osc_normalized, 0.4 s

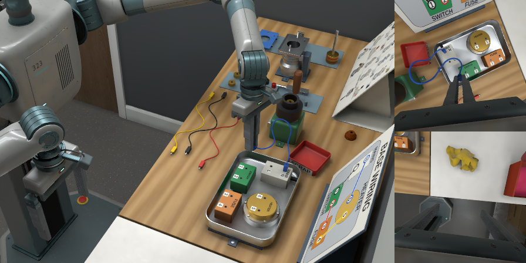R 438 -365 262, 0 0 -100, 0 -100 0, 128. L 678 160 124, 10 -12 -99, -24 -97 10, 11. Base. Camera 1068 -912 1245, -34 64 -69, 89 46 0

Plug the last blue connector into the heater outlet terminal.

[0.000, 0.000, 0.000, 0.000, 0.000, 0.000, -1.00, 0.198, -0.270, 0.008, -0.099, -0.429, -0.103, 1.00, 0.000, 0.000, 0.000]
